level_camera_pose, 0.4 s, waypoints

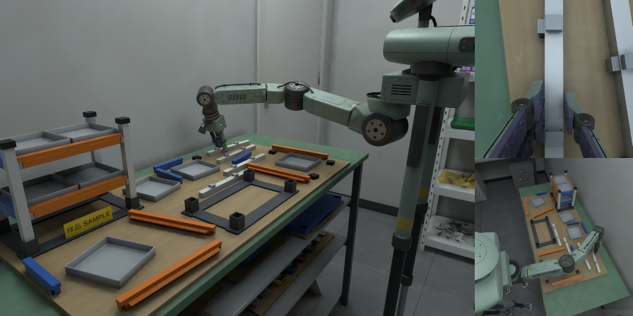R -72 423 1449, 24 94 25, 71 0 -70, 20. Base. Camera 461, 0 31 95, 100 1 0
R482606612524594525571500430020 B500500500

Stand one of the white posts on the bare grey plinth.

R482599611523594524573500431009
